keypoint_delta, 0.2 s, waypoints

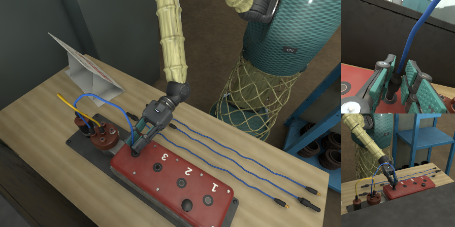R -105 518 260, -59 20 -78, -80 -1 61, 21. Camera 1566, 1 81 59, 100 -1 0

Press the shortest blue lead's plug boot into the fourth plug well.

R500505500491501507510502492
